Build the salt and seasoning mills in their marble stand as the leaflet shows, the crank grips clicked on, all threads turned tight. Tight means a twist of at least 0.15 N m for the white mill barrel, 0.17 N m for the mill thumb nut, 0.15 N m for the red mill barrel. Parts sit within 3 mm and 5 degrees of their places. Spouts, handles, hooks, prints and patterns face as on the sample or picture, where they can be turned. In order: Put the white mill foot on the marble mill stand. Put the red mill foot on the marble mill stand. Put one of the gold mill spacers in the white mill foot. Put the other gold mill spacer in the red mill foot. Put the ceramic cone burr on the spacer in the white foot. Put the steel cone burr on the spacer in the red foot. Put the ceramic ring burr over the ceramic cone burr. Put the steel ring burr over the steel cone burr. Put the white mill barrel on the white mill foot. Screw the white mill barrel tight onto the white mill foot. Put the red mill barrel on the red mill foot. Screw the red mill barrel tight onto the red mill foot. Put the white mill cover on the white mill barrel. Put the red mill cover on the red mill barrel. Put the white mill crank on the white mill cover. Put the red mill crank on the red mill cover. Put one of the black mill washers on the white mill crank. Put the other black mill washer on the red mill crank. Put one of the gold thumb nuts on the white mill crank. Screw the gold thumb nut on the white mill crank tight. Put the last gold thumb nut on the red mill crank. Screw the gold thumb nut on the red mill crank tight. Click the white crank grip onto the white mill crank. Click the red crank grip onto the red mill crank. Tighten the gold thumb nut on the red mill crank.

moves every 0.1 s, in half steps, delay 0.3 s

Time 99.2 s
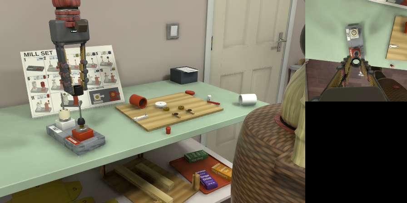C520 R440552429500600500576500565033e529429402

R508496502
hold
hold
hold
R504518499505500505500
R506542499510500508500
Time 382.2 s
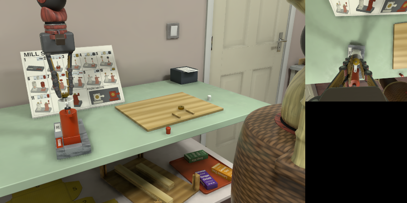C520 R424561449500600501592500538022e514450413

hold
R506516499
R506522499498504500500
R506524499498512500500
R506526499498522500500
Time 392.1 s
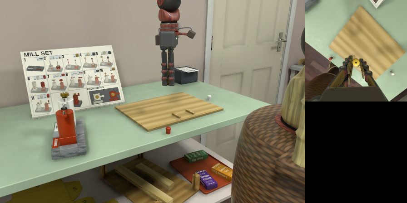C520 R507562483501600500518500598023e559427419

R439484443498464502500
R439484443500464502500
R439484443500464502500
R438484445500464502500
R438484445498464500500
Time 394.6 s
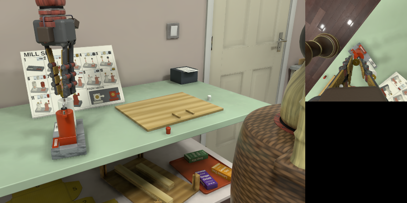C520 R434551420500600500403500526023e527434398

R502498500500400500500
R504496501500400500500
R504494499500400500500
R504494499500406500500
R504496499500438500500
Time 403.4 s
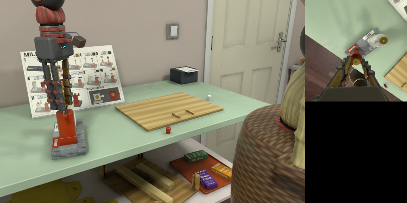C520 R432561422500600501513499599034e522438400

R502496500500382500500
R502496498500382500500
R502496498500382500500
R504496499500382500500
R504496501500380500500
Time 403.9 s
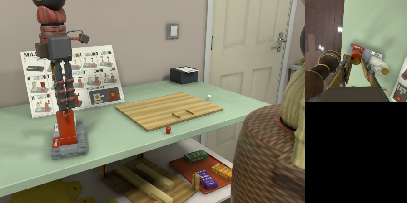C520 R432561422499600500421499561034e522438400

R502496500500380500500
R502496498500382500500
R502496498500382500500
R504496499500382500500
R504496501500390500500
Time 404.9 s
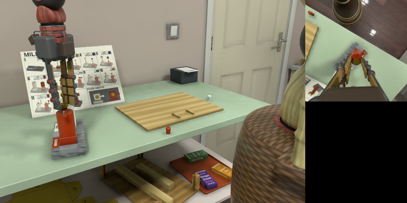C520 R432561422500600500457500410034e521438400

hold
hold
R502496498
hold
hold
R504496501500508500500
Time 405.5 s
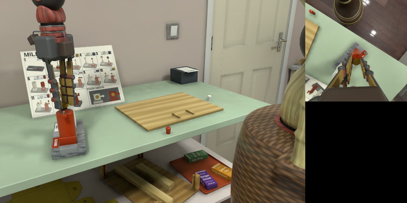C520 R432561422500600500457500410023e521438400

R504496501500548500500
R504496499500590500500
R504496499502614500500
R504496499502618500500
R506496499500618500500
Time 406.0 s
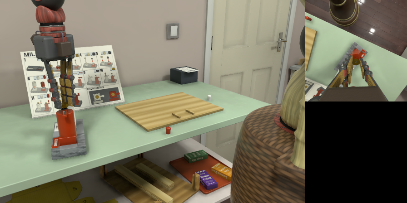C520 R432561422500600500431500427023e521438400

R506496499500618500500
R504496499500620500500
R504496499500620500500
R504496499500620500500
R504496499500618500500
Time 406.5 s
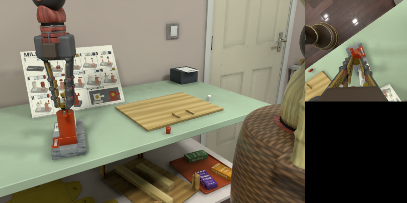C520 R432561422500600500403500522023e522438400

R502496498500618500500
R502498498500620500500
R502498498500620500500
R504496499500618500500
R504496499500618500500
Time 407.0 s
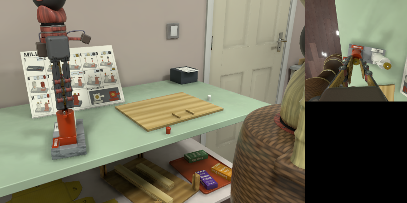C520 R432561422500600500481500598023e522438400

R504496499500620500500
R502496498500620500500
R502496498500620500500
R502496498500618500500
R502498498500618500500
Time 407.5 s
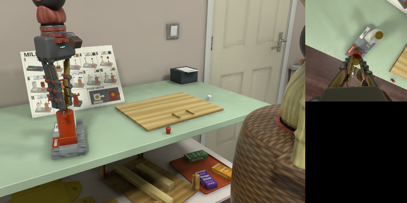C520 R432561422500600500568500573023e522438400

R502498500500618500500
R502498500500620500500
R502498500500620500500
R502496498502620500500
R504498501502618500500
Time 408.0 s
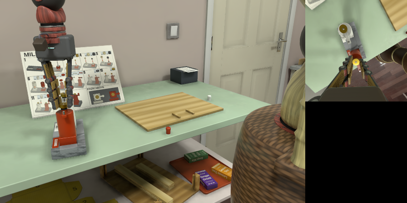C520 R432561422500600500598500478023e521438400

R504496501500618500500
R504496501500620502500
R502496500500612500500
R504496501500572500500
R502496500500530500500
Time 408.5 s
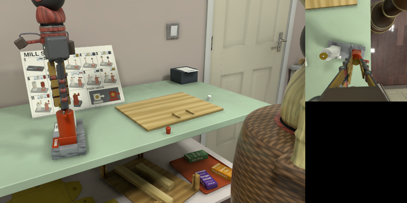C520 R432561422500600500520500402023e521438400

hold
hold
R504496499502498500511
hold
R504496499500500500500
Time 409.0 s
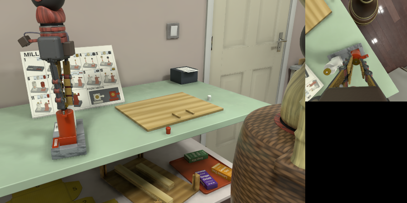C520 R432561422500600500498500400023e521438400

hold
hold
hold
hold
hold
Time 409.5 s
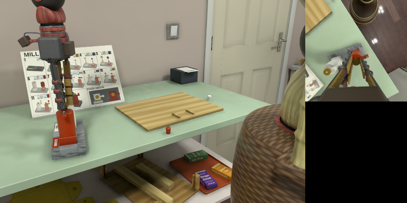C520 R432561422500600500498500400034e521438400

R502498500500492500500
R502498500500454500500
R502496500500412502500
R502494498500386502500
R504494499500382500500
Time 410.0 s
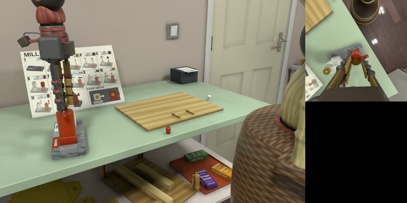C520 R432561422500600500518500402034e521438400

R504496499500382500500
R504496499500382500500
R504496501500380500500
R504496501500380500500
R502496500500382500500
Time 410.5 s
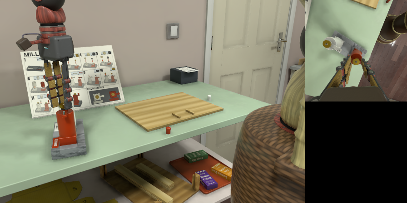C520 R432561422500600500590500456034e521438400

R502496498500382500500
R502496498500382500500
R504496499500380500500
R504496501500380500500
R504496501500382500500
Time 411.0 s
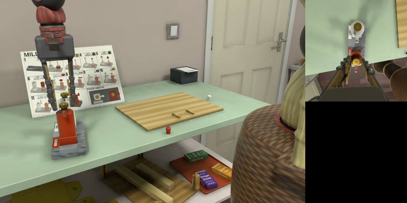C520 R432561422500600500583500556034e521438400

R502496500500382500500
R502496498500382500500
R502496498500382500500
R502496498500382500500
R502496498500380500500
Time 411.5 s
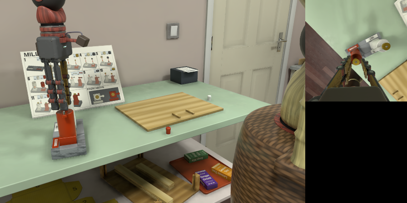C520 R432561422500600500483500599034e521438400

R504496499500380500500
R504496501500382500500
R504494501500382500500
R502494500500382500500
R502496498500380500500
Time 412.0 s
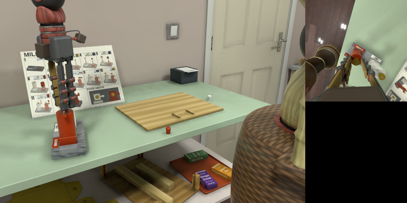C520 R432561422500600500406500535034e521438400

R502496498500380500500
R504496499500382500500
R504496499500382500500
R504496499500388502500
R502496500500428502500
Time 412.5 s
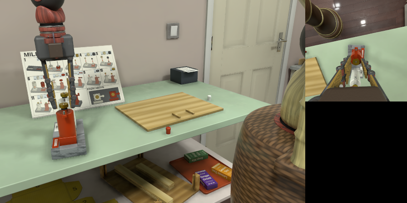C520 R432561422500600501423501437034e521438400

R502496500500470500500
hold
hold
R504494499500502500487
hold
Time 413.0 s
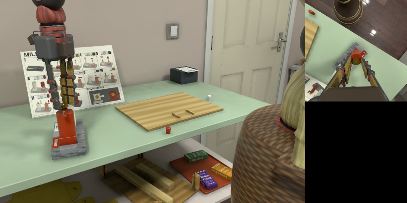C520 R432561422500600501457500410034e521438400

hold
hold
R502498500
hold
hold
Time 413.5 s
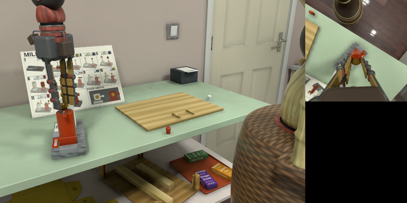C520 R432561422500600501456500410031e521438400

hold
R504496499500508500500
R502496500500546502500
R502496500500588502500
R502496500500614500500
R502496500500618500500
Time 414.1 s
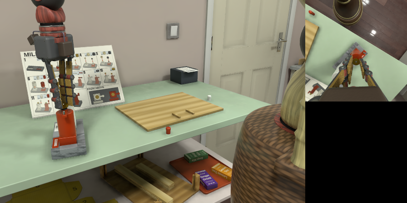C520 R432561422500600500446500416023e521438400

R502496500500620500500
R502496500500620500500
R502496500500620500500
R504496501502618500500
R504498501502618502500
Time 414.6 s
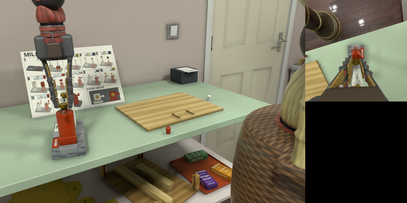C520 R432561422500600500400500492023e521438400

R504498501502618502500
R504498501500620500500
R504498501500620500500
R504498501500620500500
R504498501502618502500
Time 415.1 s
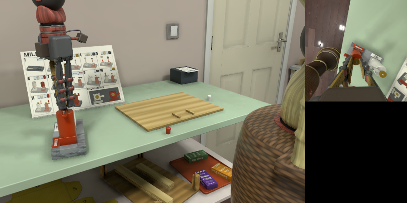C520 R432561422500600500443499582023e521438400

R504498501502618500500
R506498499500620500500
R504498499500620500500
R506498499500618502500
R504498499500618500500
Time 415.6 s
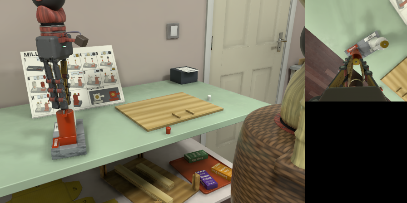C520 R432561422500600501542500591023e521438400

R504498499500620500500
R504498499500620500500
R504498499502618500500
R504498499502618500500
R502498498500620500500
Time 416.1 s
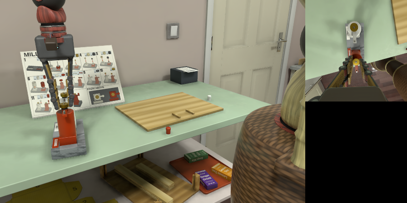C520 R432561422500600500600500498023e521438400

R502498498500620502500
R502498498502620502500
R502498498502618500500
R502498498500610500500
R502496500500572500500
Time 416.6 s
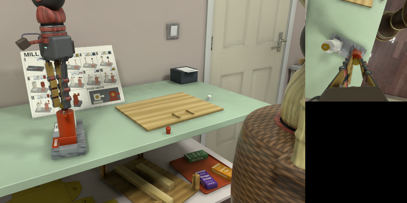C520 R432561422500600500548500412023e521438400

R504496501500530500500
hold
hold
R504496499502500500511
hold
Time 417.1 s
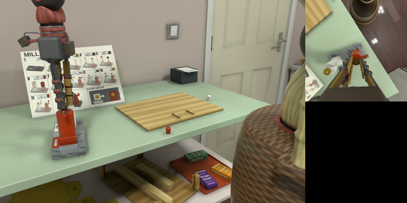C520 R432561422500600500497500400023e521438400

hold
R504496501500500500500
hold
hold
R502496498
